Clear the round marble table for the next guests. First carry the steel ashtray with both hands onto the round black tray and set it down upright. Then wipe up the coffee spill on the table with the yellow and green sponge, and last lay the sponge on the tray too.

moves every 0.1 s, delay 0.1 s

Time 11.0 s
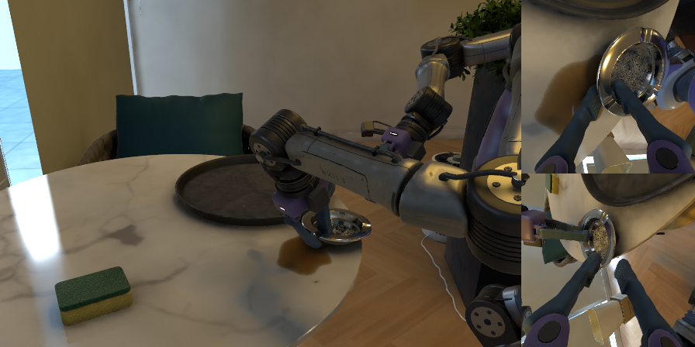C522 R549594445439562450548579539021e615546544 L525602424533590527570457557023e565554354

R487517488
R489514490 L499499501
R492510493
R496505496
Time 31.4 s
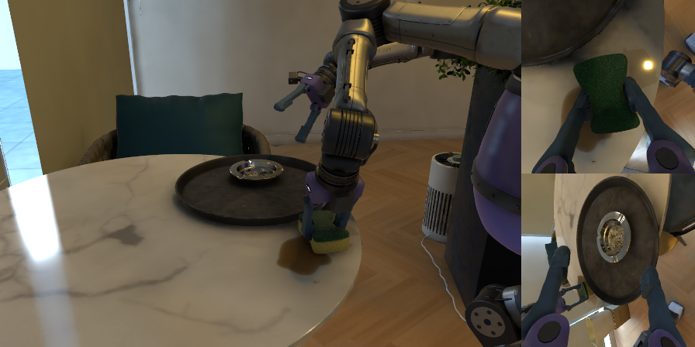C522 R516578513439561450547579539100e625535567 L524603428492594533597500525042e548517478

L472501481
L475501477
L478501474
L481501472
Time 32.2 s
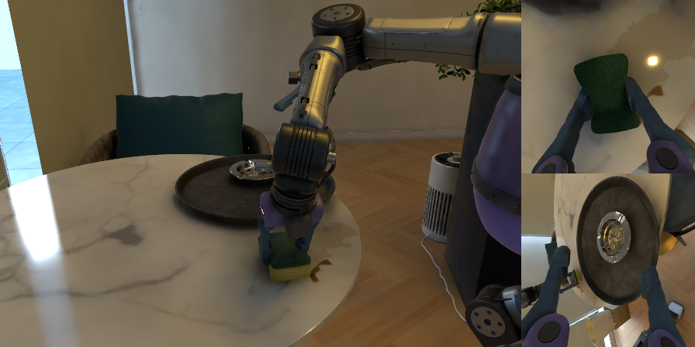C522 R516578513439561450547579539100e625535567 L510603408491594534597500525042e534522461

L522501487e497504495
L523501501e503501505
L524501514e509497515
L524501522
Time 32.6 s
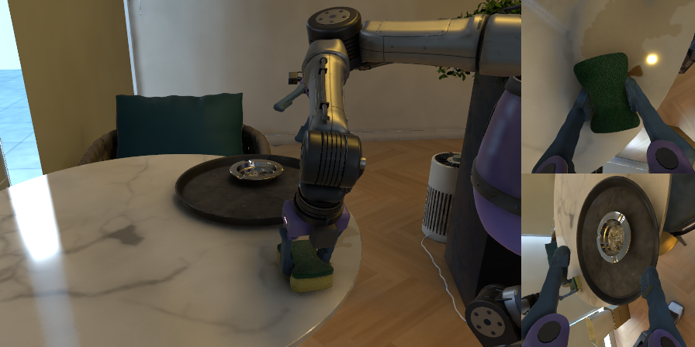C522 R516578513439561450547579539100e625535567 L519603405491594533597501525042e535522462

L524501524
L524501524
L524501523
L520496520
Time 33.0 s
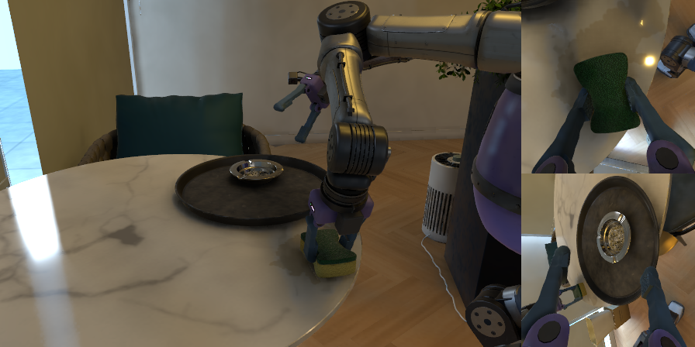C522 R516578513439561450547579539100e625535567 L529603415491594533597501526042e542521472

L515489516
L508478515e515479514
L500468516e517465513
L496469516e518466511
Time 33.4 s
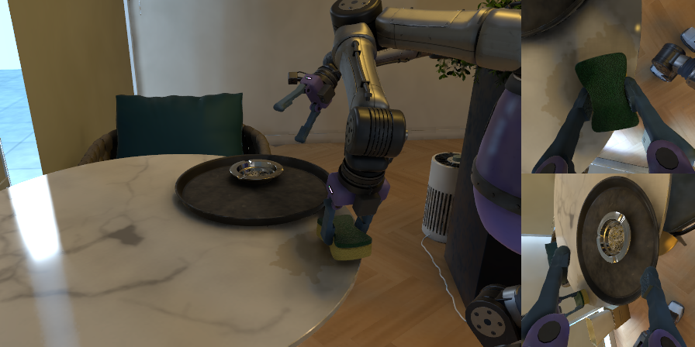C522 R516578513439561450547579539100e625535567 L535596422491594533597500525042e550511479

L494477513e515477508
L496489508
L498497503
hold
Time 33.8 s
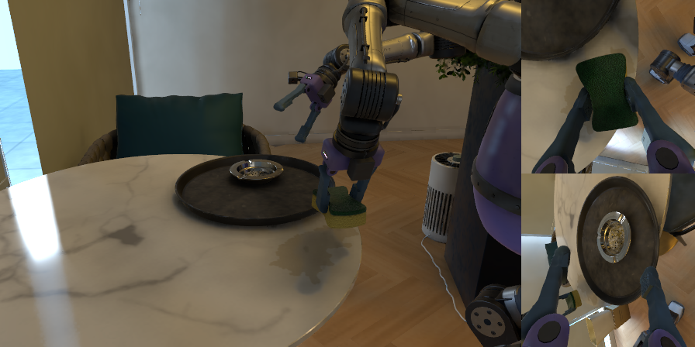C522 R516578513439561450547579539100e625535567 L533587427491594533597500526042e554505481

hold
L493499508
L484497516
L474496526
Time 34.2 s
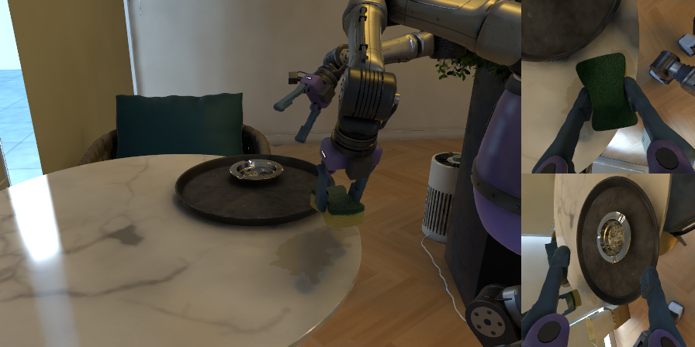C522 R516578513439561450547579539100e625535567 L530587429491594533597500525042e556504483

L466496533e517492510
L461496538e513477502
L459497540e507473496
L459500540500500501500e504487498
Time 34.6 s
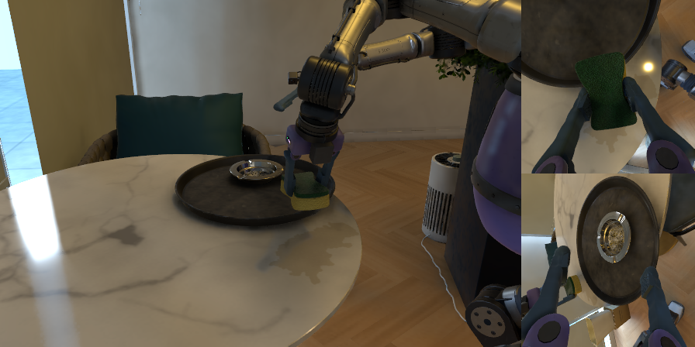C522 R516578513439561450547579539100e625535567 L515585444492594533597500525042e562497484

L462504538e501503502
L470510530e497511502
L479516521e494514501
L488525511e492517500
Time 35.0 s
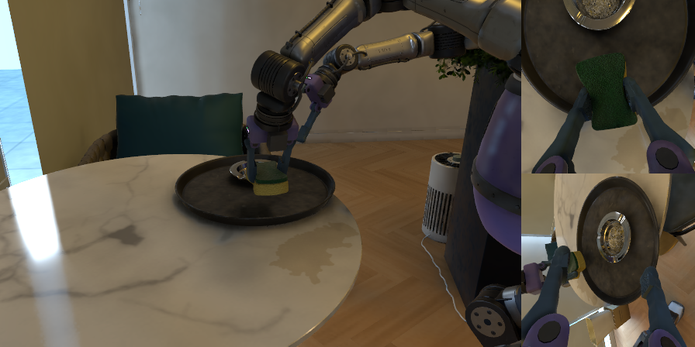C522 R516578513439561450547579539100e625535567 L500588460491594533597500525042e561500485

L495531504e491518499
L499527500
L500518500
L501509500
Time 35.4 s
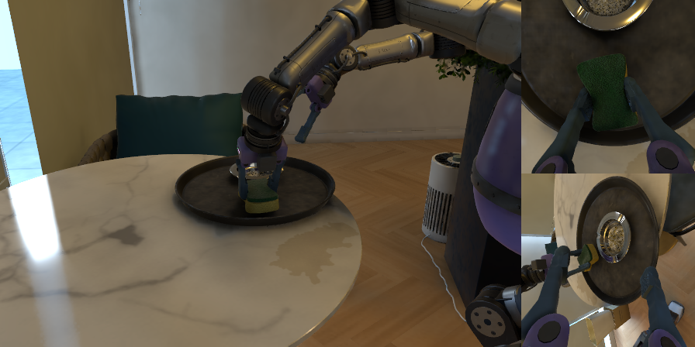C522 R516578513439561450547579539100e625535567 L498600462491594533597500525042e558507484

hold
hold
hold
L500500499500500500540
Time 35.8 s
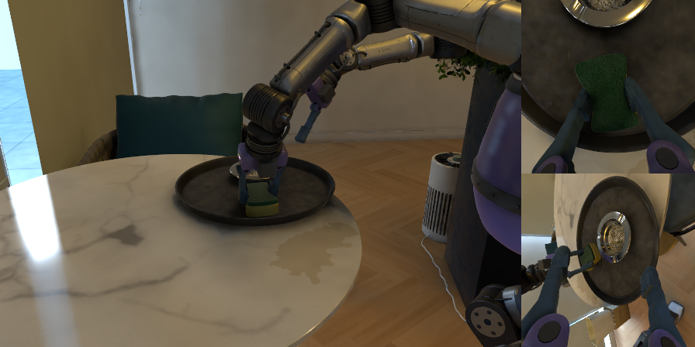C522 R516578513439561450547579539100e625535567 L498601462491594533597500525042e558507484

L500499499500500500540
L500499499500500500540
L500499500500500500536
hold
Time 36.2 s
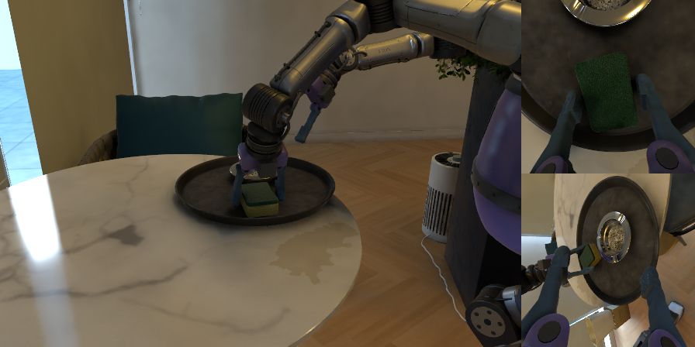C522 R516578513439561450547579539100e625535567 L498601461491594533597500525082e558507484

L500498500
L500492500
L500484500
L501473498
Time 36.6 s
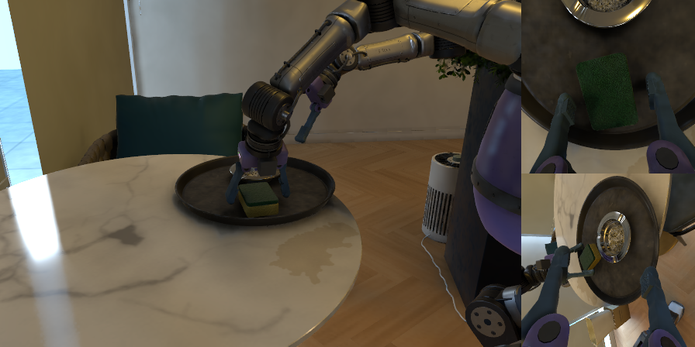C522 R516578513439561450547579539100e625535567 L498598461491594533597501525100e559505485

L502465496e508478499
L502462493e507476497
L502464492
L501472493
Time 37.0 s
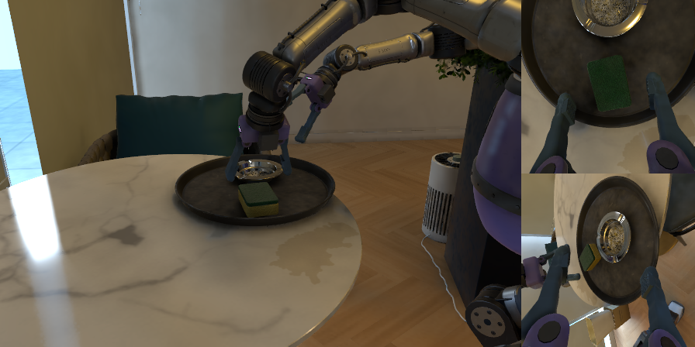C522 R516578513439561450547579539100e625535567 L499581459491594533597501525100e562496484

L501482495
L501491497
hold
hold
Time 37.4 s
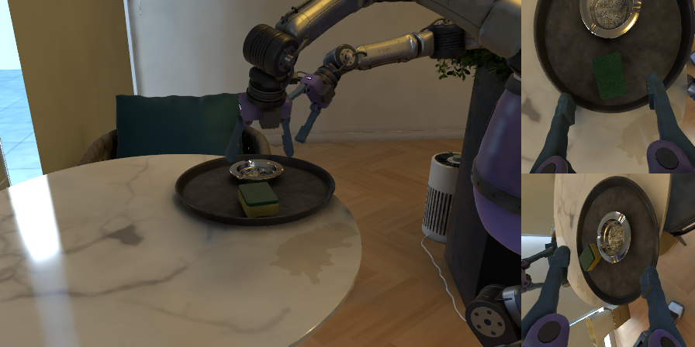C522 R516578513439561450547579539100e625535567 L499576457491594533597501525100e563493484

hold
hold
hold
hold
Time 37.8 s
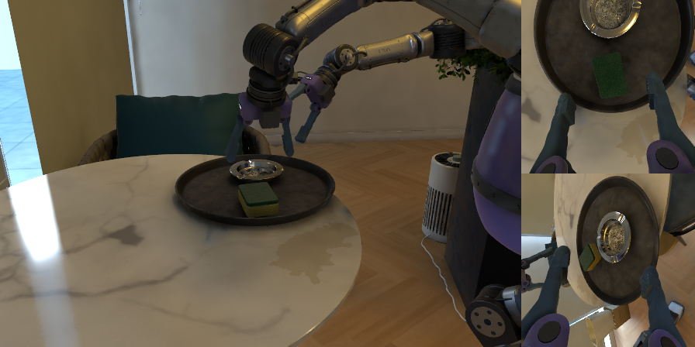C522 R516578513439561450547579539100e625535567 L499576457491594533597500525100e563493484

hold
hold
hold
hold
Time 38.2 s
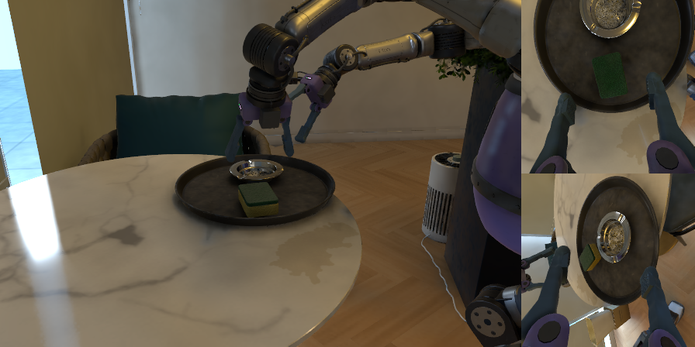C522 R516578513439561450547579539100e625535567 L499576457491594533597500525100e563493484

hold
hold
hold
hold
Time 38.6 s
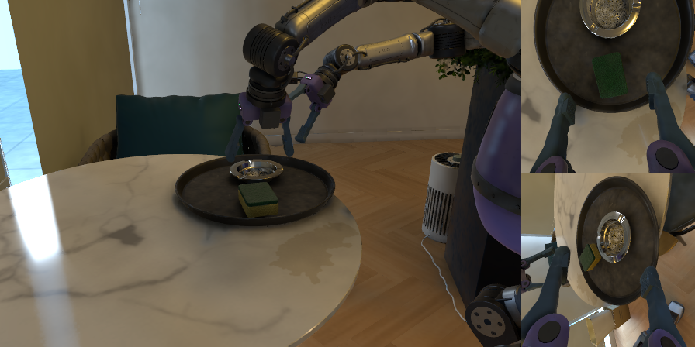C522 R516578513439561450547579539100e625535567 L499576457491594533597500525100e563493484

hold
hold
hold
hold
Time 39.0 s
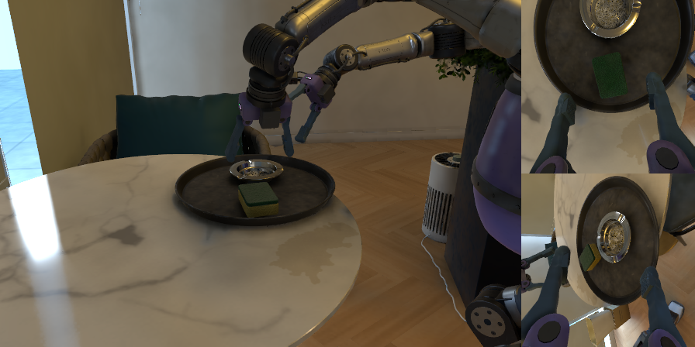C522 R516578513439561450547579539100e625535567 L499576457491594533597500525100e563493484

done
